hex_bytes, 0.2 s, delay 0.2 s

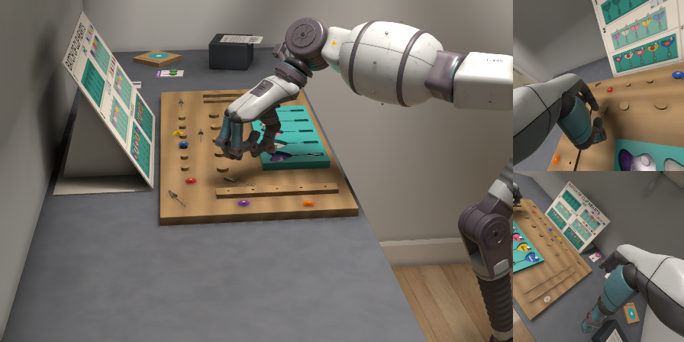R -13 412 2168, 0 100 0, -88 0 -47, 119, tips 21 -14 152, 30 130 154, 6 130 155. L -20 634 1529, -7 100 0, 82 6 57, 7, tips 24 -38 134, 26 -78 136, 9 -54 93. Camera 696, 0 40 92, 100 0 0

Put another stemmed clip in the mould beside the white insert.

8008008008008008000008008008008008008008008008008147A684F8077D66A4EEE800800800800800800800800800
